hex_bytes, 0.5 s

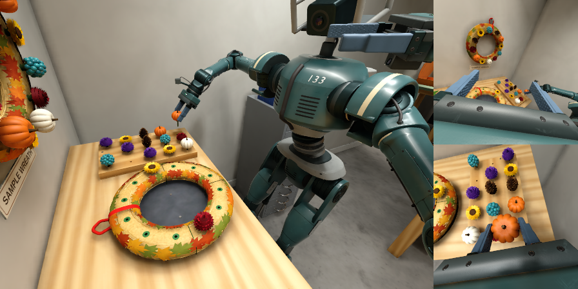R -163 363 844, -53 79 -32, -53 -1 85, 52. L 199 2 356, -95 7 30, 29 -11 95, 110. Base. Camera 473, 3 51 86, 100 -5 0

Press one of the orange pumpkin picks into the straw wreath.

9432608068008008009D2800800800800800800000800800800
